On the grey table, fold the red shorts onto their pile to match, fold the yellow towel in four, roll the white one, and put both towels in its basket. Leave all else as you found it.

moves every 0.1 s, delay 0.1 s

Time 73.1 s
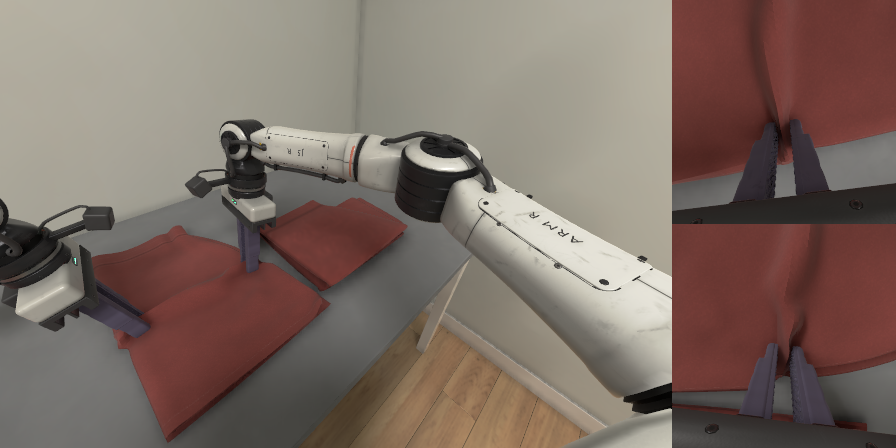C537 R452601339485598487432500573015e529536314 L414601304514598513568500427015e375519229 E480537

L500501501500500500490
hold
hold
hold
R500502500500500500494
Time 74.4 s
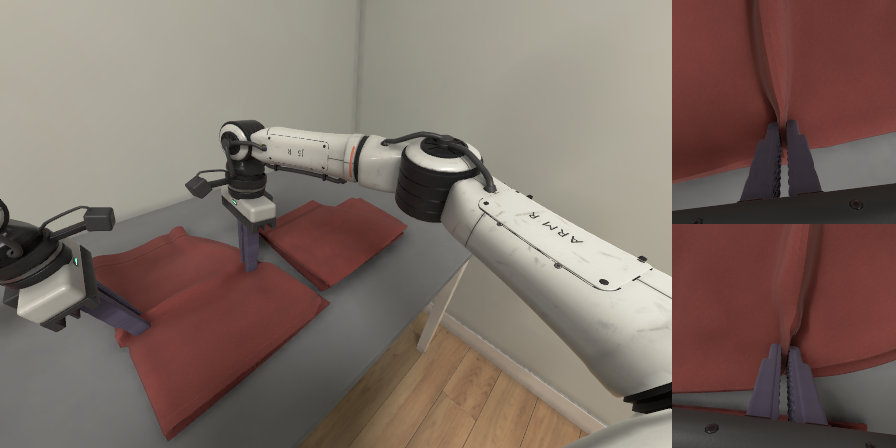C537 R451601339485598487432499573008e529536314 L415601305513598513568501427008e375520229 E480537

L500503500
hold
hold
hold
L500504500
hold
hold
L500503500
hold
hold
hold
L500504500
hold
hold
L500503500
hold
hold
hold
L500504500
hold
hold
L500503500
hold
hold
hold
L500504500
hold
hold
L500503500
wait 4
L500504500
hold
hold
L500503500
hold
hold
hold
L500504500
hold
hold
L500503500
R500504501
hold
R500503501
L500504500
hold
hold
hold
L500503500
hold
hold
R500498501 L500498500
R500493501501500500500 L500493500
R500486501502500501500 L500486500501500500500
R501480501503500502500 L500480500502500501500
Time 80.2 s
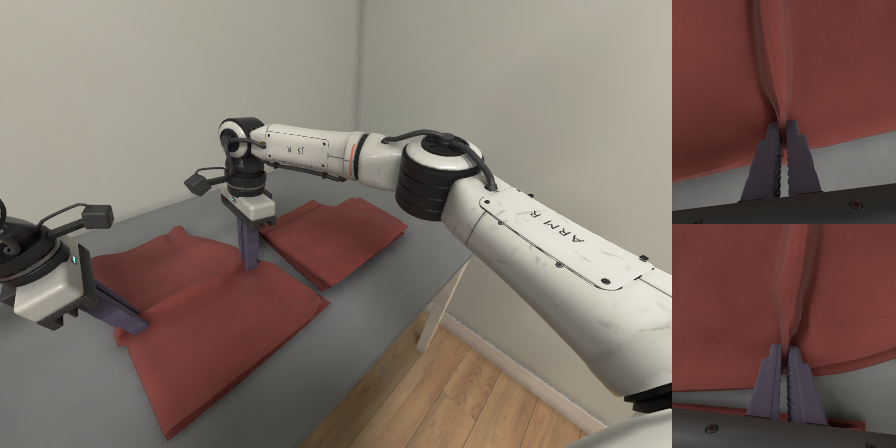C537 R452600338485598487432499573007e529535314 L415600304513598513568500427007e375519228 E480537

R501476501504500502500 L500475500503500502500
R500473501504500502500 L500473501503501502500
R500472501504500503500 L500472501504501503500
R500472502505500504500 L500472501505500504500
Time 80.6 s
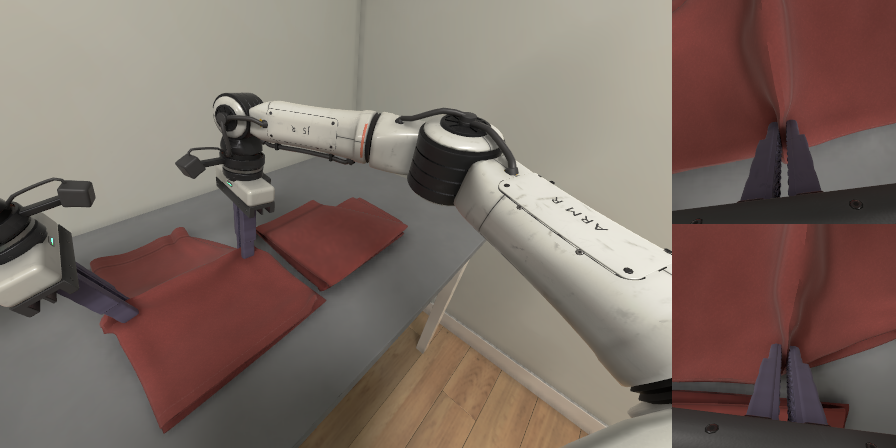C537 R452588339481598494432492573007e534527314 L415588305511598518568506427007e375515225 E480537

R500473502505500505500 L500474501505500504500e503487493
R500476502505500505500 L500476502505500505500
R501480502504500504500 L500479502505500505500
R500482502504500504500 L500482502504500504500
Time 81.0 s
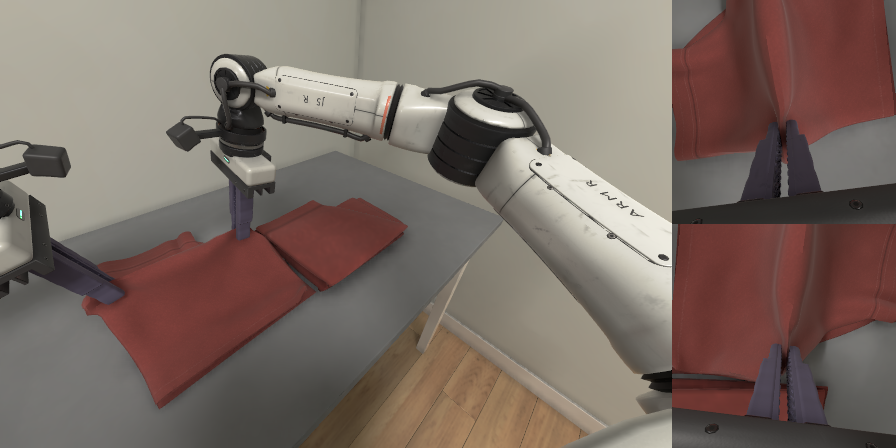C537 R452578340475597500433483572007e539523315 L415578305505597524567515427007e376511222 E480537

R500487501503500503500 L500487502503500503500
R500491500502500502500 L500491501503500502500
R500495501 L500495501
R500498500
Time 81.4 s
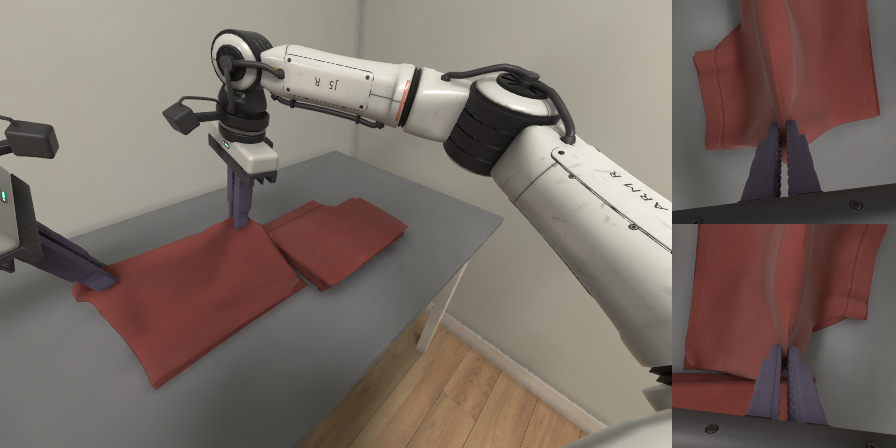C537 R452572340471596505434476571007e542521315 L415572306500595530566522428007e377508221 E480537

hold
hold
hold
R500494501502500501500 L500494500501500502500
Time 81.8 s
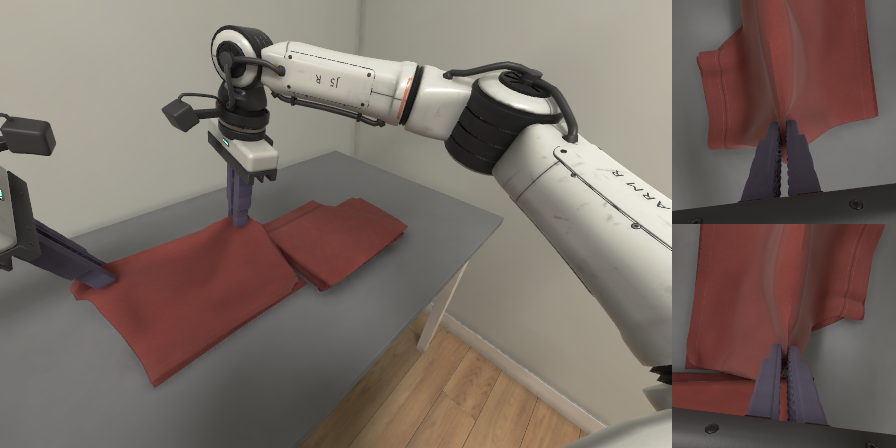C537 R452571340471595505434476571007e542520315 L415571306500595530566523429007e377508221 E480537

R500487501503500502500 L500487500503500503500
R500479501504500504500 L500479501504500503500
R499474502505500505500 L499474502505500504500
R500470504506500505500 L500469503506500506500e507485495
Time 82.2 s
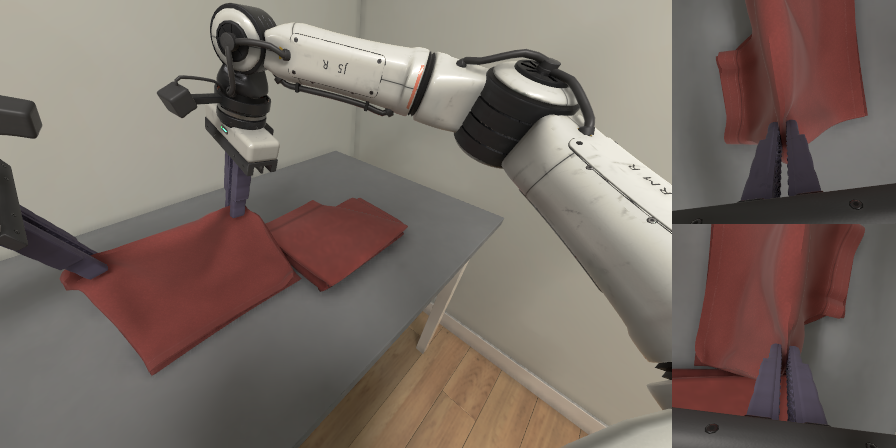C537 R452564341467594510435470570007e544518314 L415564306496594534565528430007e378507220 E480537

R501466506508500506500 L501466504507500507500e509483495
R501464507509500508500 L502465507509500508500e509484496
R502465510510500509500 L502465510511500509500
R505469515511500510500 L506468515512500511500
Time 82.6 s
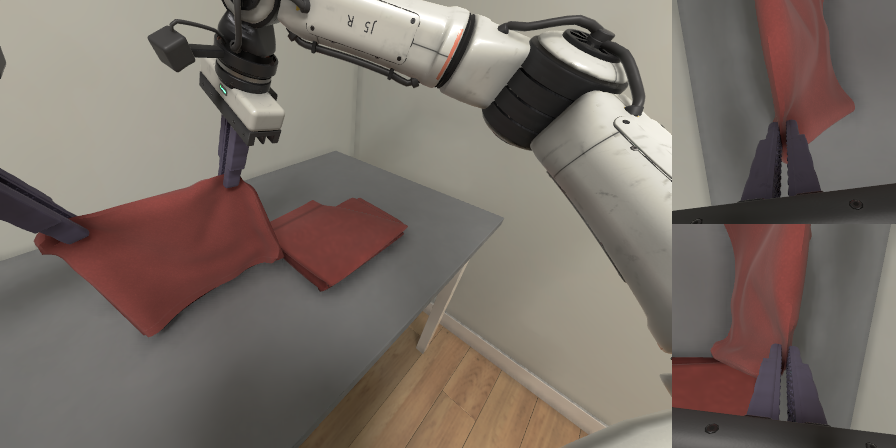C537 R452548344456587523440452564007e552512313 L415548310484587548560547435007e382499217 E480537

R508473520512500511500 L509473520512500511500
R512479526511500510500 L512478526511500510500
R514482528510500509500 L513482529510500509500
R515486530509500508500 L515486530510500508500
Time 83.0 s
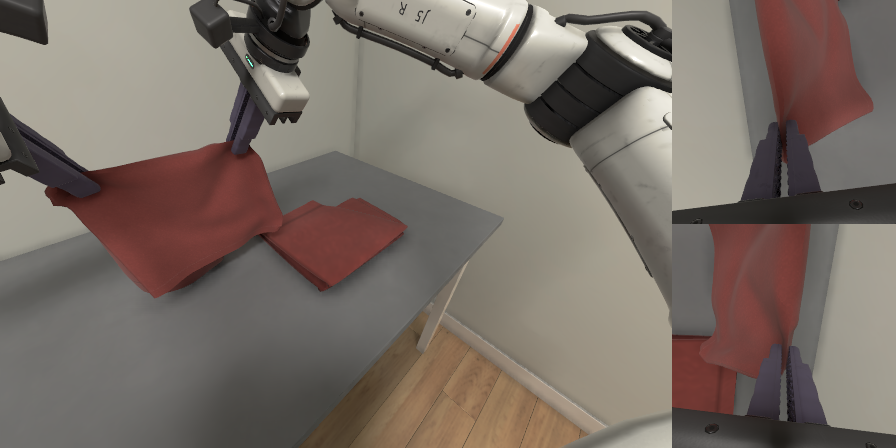C537 R456538353444575535448436556007e561512313 L419538319473576560553563443007e387493221 E480537

R515489531509500507500 L516488530509500507500e522488519
R515492531508500507500e521509500 L516491530508500507500e523490520
R516494531508500507500 L516494530508500507500e522493521
R517496532507500506500 L516497531508500506500e521496523
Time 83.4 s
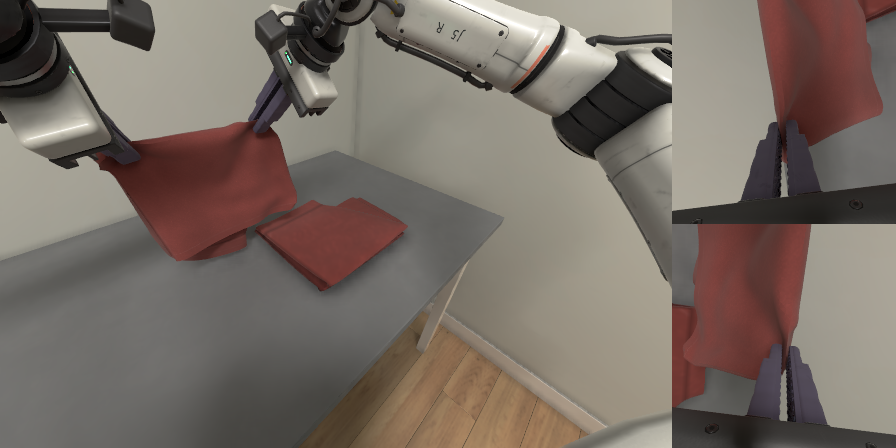C537 R463534367437564544455424547007e571516314 L426534332465564568545575452007e397488230 E480537

R516498532506500505500 L515498532507500505500e521498523
R515498532506500505500 L515499531506501504500e522500523
R515499532505501504500 L515499531505501504500
R515499532505501504500 L514499531505500504500
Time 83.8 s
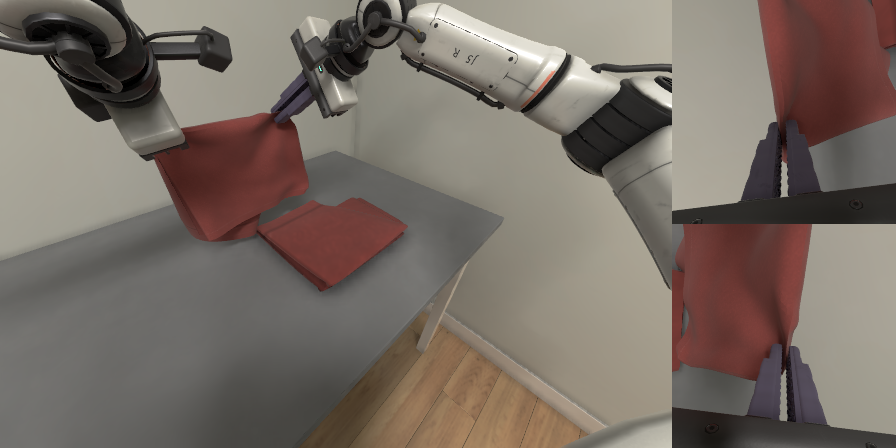C537 R471533383432554550462416539007e578522314 L434533348461554574539583460007e410487244 E480537

R514500531505500504500 L514499532505500504500
R515501532504500504500 L515500531505500504500
R515500532504501504500 L515500531505500504500
R515500531505501504500 L515500531505501504500
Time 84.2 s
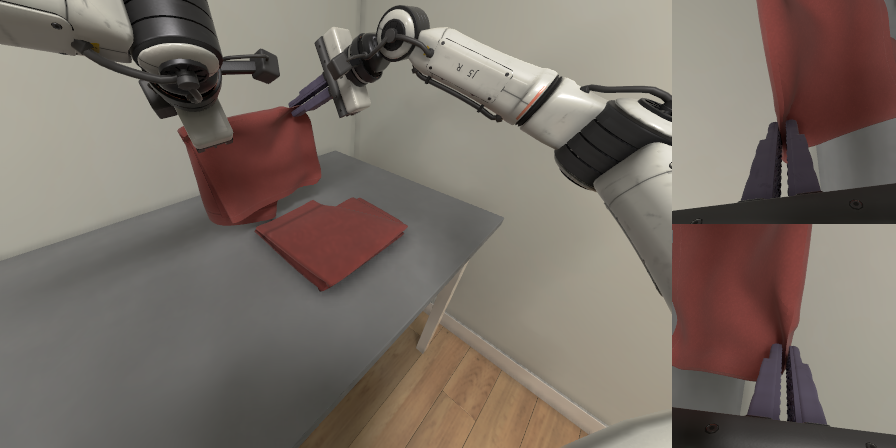C537 R477533396429547552466412534007e579526315 L440533361458548577535587465007e418490252 E480537

R515500530505500504500 L515501530505501504500
R515502529504500503500 L514501529504500503500
R514503527504500503500 L513502526504500503500
R512503523503501503500 L511503522504500503500
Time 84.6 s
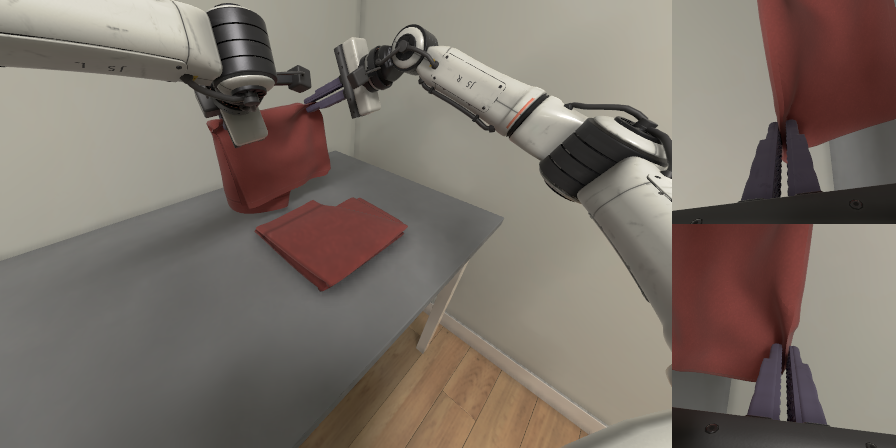C537 R484534410427540555471408528007e576532316 L447534375455541580530591470007e431497263 E480537

R510503518503501502500 L510502518503500503500
R508502514 L508502514502501502500
R506501510501500501500 L505501510502501501500
R502500505501500501500 L502500504
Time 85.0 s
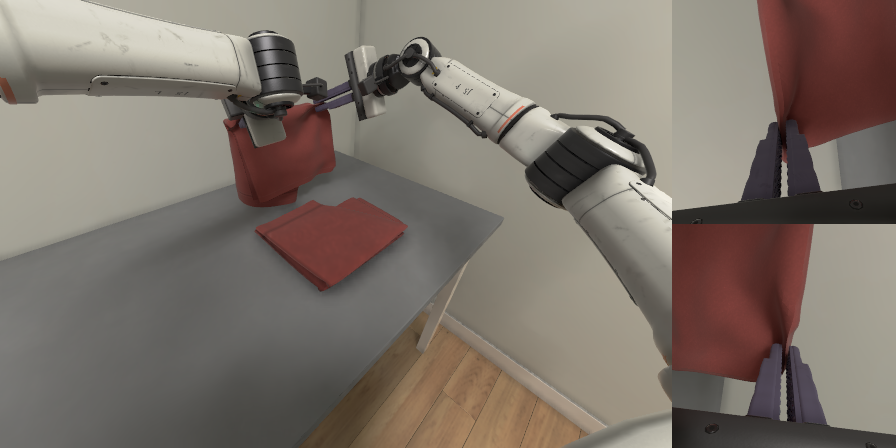C537 R487535416426537557473407526007e574534317 L451535381455538581527592472007e437501266 E480537

L501499501
hold
hold
hold
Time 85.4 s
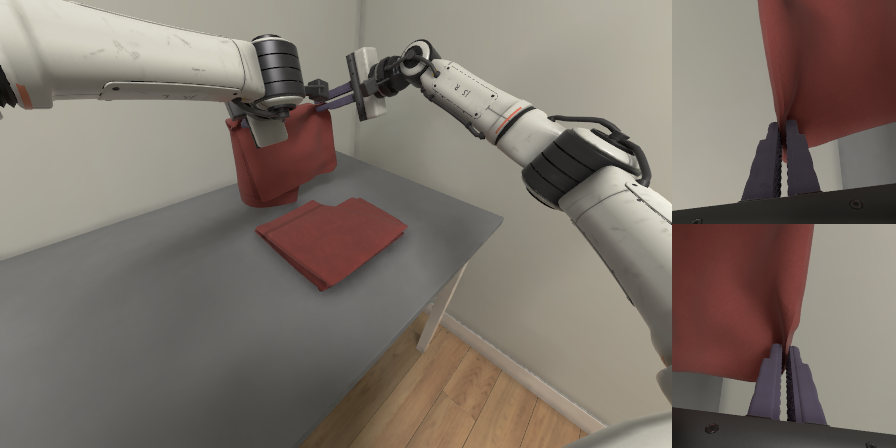C537 R488536417426536557474407525007e574535317 L451535382455537581527592473007e438502267 E480537

hold
hold
R500498500
hold
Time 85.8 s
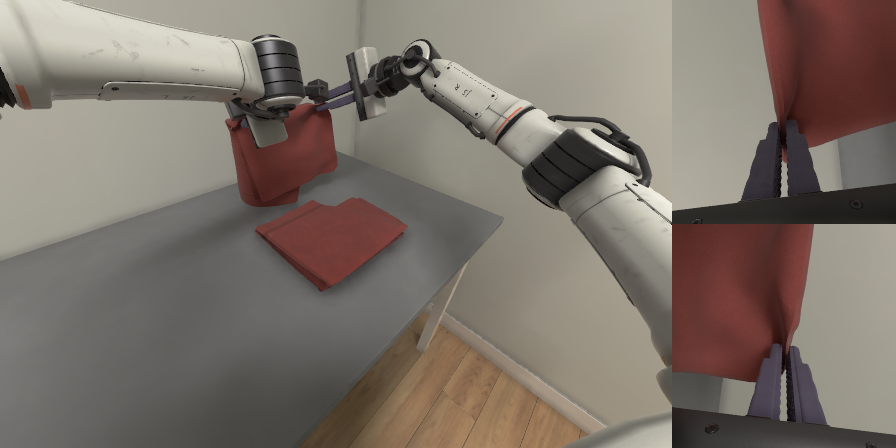C537 R488535417426536557474407525007e574535317 L451536382455537581527592473007e438502267 E480537

hold
hold
hold
hold
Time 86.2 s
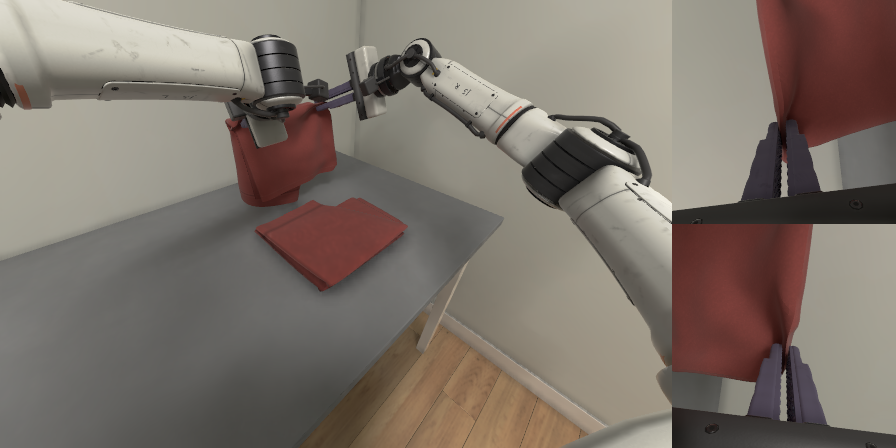C537 R488535417426536557474407525007e573534317 L451535382455537581527592473007e438502267 E480537

hold
hold
hold
hold
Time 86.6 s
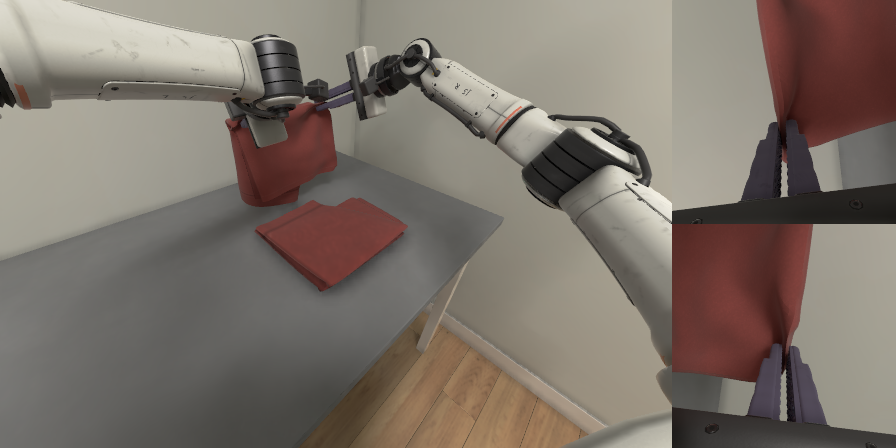C537 R488535417426536557474407525007e573534317 L451535382455537581527592473007e438502267 E480537

hold
hold
hold
hold
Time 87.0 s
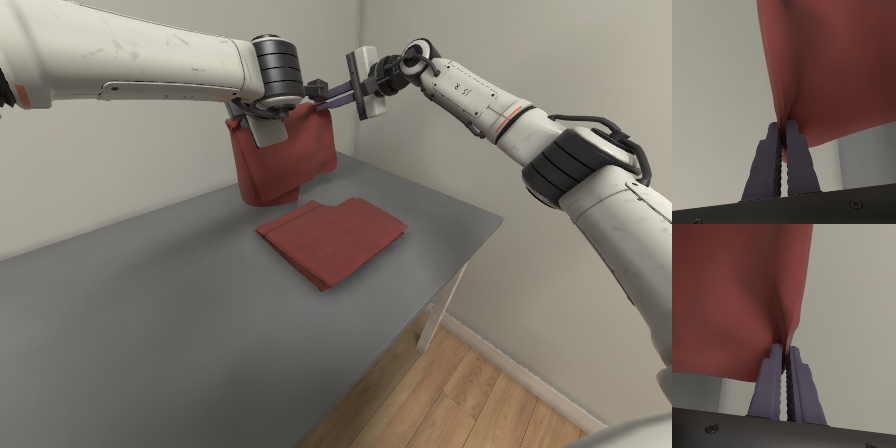C537 R488535417426536557474407525007e573534317 L451535382455537581527592473007e438502267 E480537

hold
R503501497500500500500 L503501497
R507503493499500499500 L506503493
R510506490498500499500 L510505490500500499500
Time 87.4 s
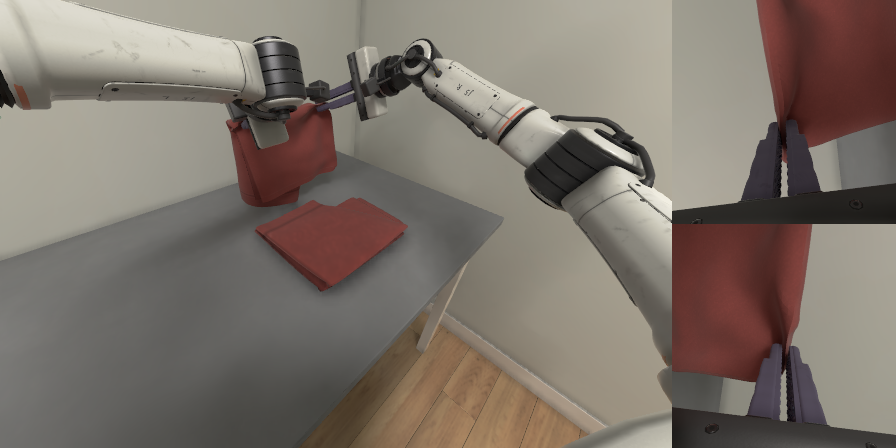C537 R489536416426537556473407526007e576535317 L452536381455537581527592473007e438502266 E480537

R512508488498500499500 L511507488499499499500
R514513486498500498500 L513510486498500499500
R515515485498500498500 L515514485498500498500
R514517485498499498500 L513516485498500498500e504497498
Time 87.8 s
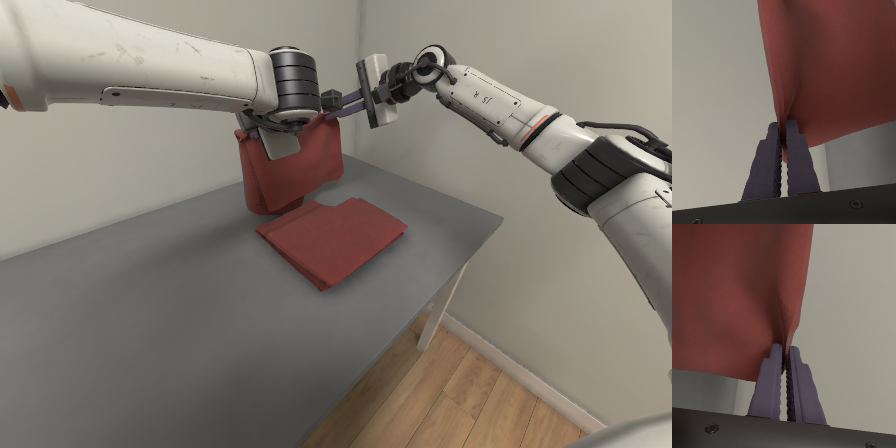C537 R494540411427540556471409528007e583536315 L457540376456540580529591471007e438501266 E480537

R513519486497499498500 L513519486498500498500e505498499
R512520487497500498500 L512520487497499498500
R512520488497500497500 L512521488497500497500
R512520487497500497500 L513520488497500497500
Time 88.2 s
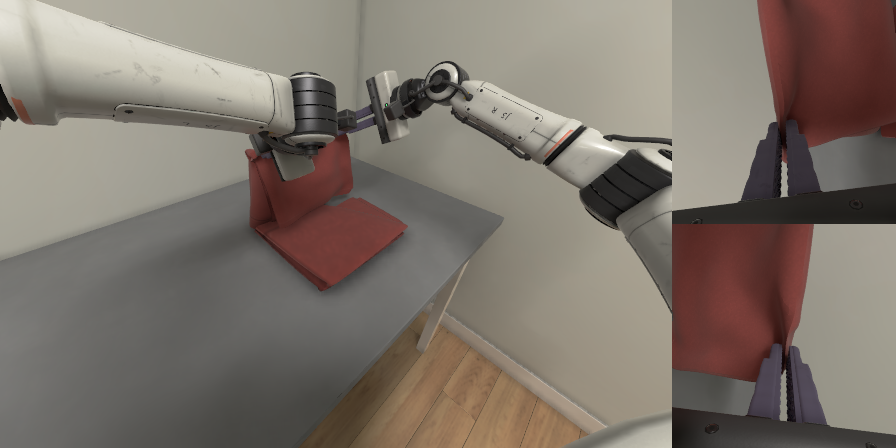C537 R500549405429545554468411532007e591539311 L463549370457544579533589468007e440500266 E480537

R512519487497500497500 L513520487497500498500
R513520487497500497500 L513520486497500498500
R513520486496499497500 L513520486496500497500
R513520486496499497500e513500491 L513519487496500497500
